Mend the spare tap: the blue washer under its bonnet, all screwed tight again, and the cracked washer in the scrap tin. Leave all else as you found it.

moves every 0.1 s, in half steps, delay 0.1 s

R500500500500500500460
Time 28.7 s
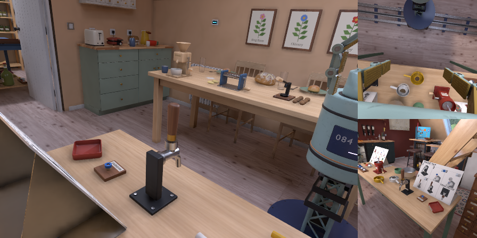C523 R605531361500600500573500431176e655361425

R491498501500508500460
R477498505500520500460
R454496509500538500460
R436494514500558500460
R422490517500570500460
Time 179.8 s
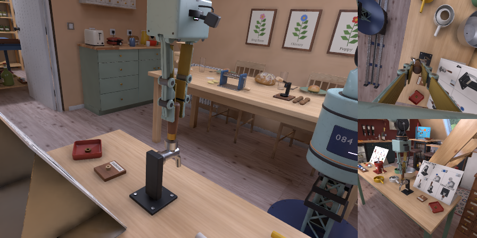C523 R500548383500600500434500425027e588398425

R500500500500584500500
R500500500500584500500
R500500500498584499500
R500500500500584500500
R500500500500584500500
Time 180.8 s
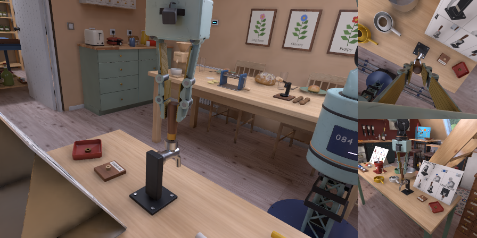C523 R500549383500600500407500538027e588398425

R500500500500500500513
hold
hold
hold
R500500500500496500500
R500500500500468500500
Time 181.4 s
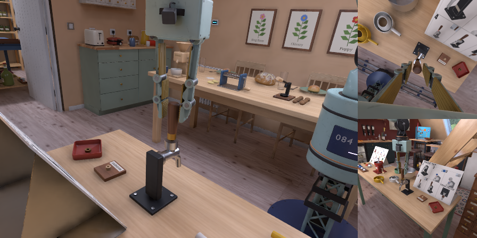C523 R500549383500600500408500538041e588398425

R500500500500436500500
R500500500500418500500
R500500500500416500500
R500500500500416500500
R500500500500416500500
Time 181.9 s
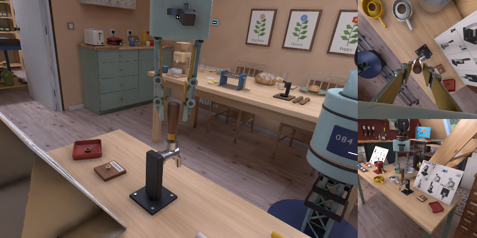C523 R500549383500600500401500486040e588398425

R500500500500414500500
R500500500500414500500
R500500500500416500500
R500500500500416500500
R500500500500416500500
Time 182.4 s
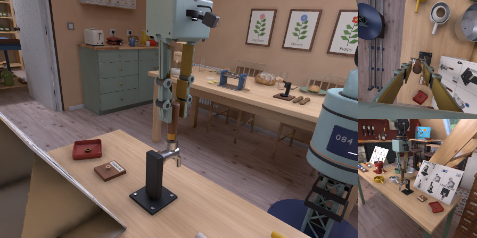C523 R500549383500600500438500421040e588398425

R500500500500416500500
R500500500500416500500
R500500500500414500500
R500500500500414500500
R500500500500416500500
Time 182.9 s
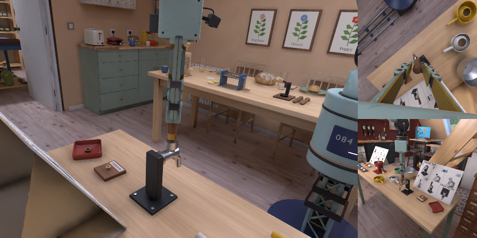C523 R500549383500600500510500401040e588398425

R500500500500416500500
R500500500500416500500
R500500500500416500500
R500500500500416500500
R500500500500414500500
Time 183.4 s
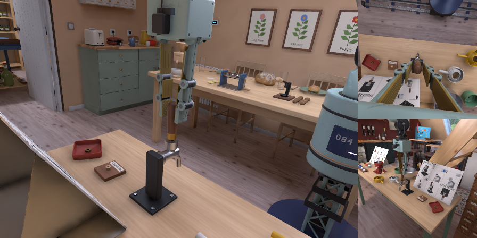C523 R500549383500600500576500435040e588398425

R500500500500414500500
R500500500500416500500
R500500500500416500500
R500500500500416500500
R500500500500414500500
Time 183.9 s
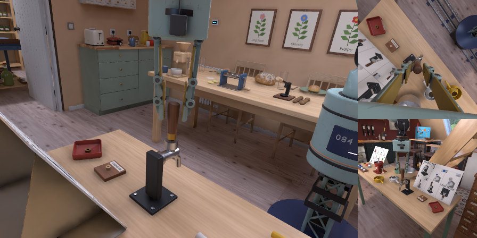C523 R500549383500600500600500499040e588398425

R500500500500414500500
R500500500500416500500
R500500500499416502500
R500500500499416502500
R500498500500414500500
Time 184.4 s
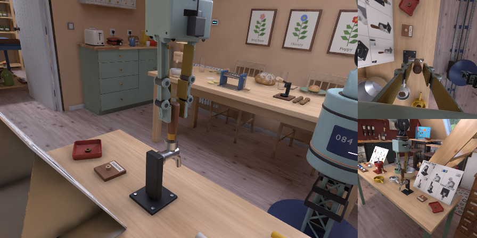C523 R500549383500600500567500574040e588398425

R500500500500416500500
R500500500500430500500
R500500500500462500500
hold
hold
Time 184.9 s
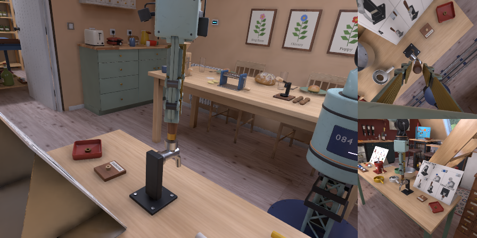C523 R500548383500600500511500599040e588398425

R500500500500502500460
hold
hold
hold
hold
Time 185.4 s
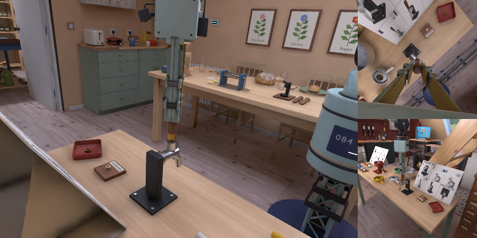C523 R500549383500600500511500599028e588398425

hold
R500500500500516500500
R500500500500548500500
R500500500500574500500
R500500500500584500500
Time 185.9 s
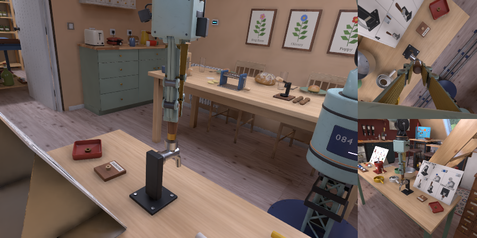C523 R500549383500600500533500595027e588398425

R500500500500584500500
R500500500500584500500
R500500500500584500500
R500500500500584500500
R500500500500584500500
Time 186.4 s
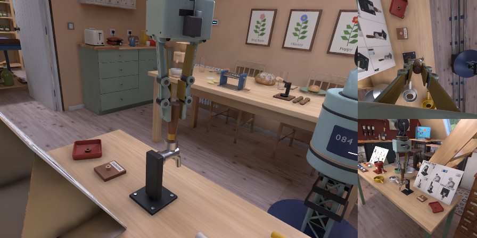C523 R500549383500600500589500546027e588398425

R500500500500584500500
R500500500500584500500
R500500500500584500500
R500500500500584500500
R500500500500586500500
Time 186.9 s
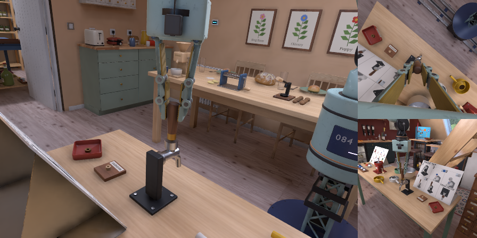C523 R500549383500600500596500472027e588398425

R500500500500586500500
R500500500500584500500
R500500500500584500500
R500500500500584500500
R500500500500584500500
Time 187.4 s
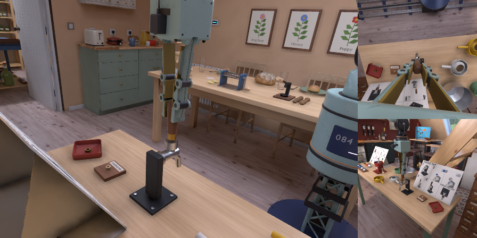C523 R500549383500600500550500413027e588398425

R500500500500584500500
R500500500500584500500
R500500500500586500500
R500500500500586500500
R500500500500584500500
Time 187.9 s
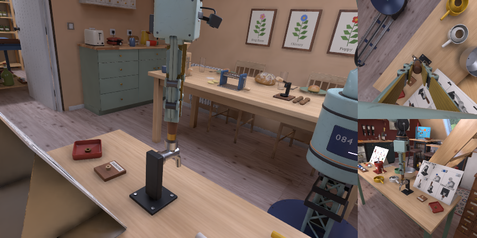C523 R500549383500600500475500403027e588398425

R500500500500584500500
R500500500500584500500
R500500500500584500500
R500500500500584500500
R500500500500586500500
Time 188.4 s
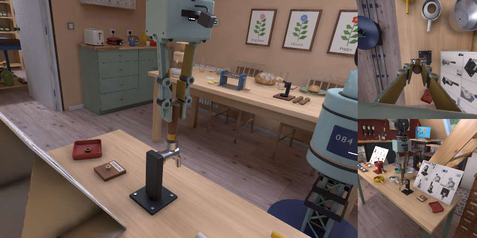C523 R500549383500600500415500447027e588398425

R500500500500584500500
R500500500500584500500
R500500500500584500500
R500500500500584500500
R500500500500584500500
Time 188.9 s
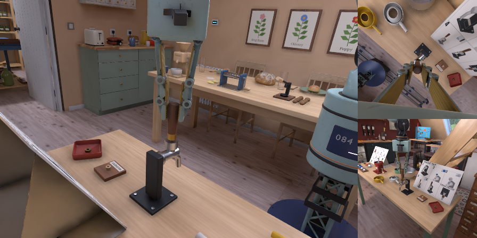C523 R500549383500600500401500513027e588398425

R500500500500564500500
R500500500500532500500
hold
hold
R500500500500498500513
hold
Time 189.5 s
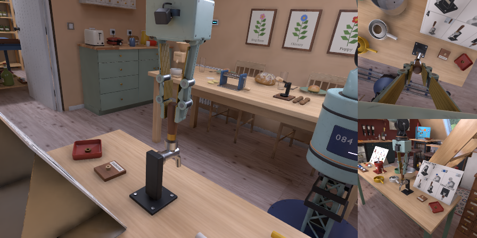C523 R500549383500600500416500554027e588398425

hold
hold
hold
R500500500500480500500
R500500500500446500500
